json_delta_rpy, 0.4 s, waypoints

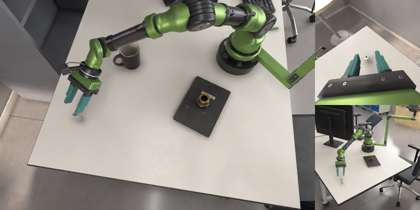R 651 -162 96, 75 18 -63, 23 -97 0, 45. Camera 590 237 777, -23 -31 -92, -81 59 0

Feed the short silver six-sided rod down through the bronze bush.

{"arm": {"position": {"x": 12.9, "y": 9.1, "z": -15.0}}}
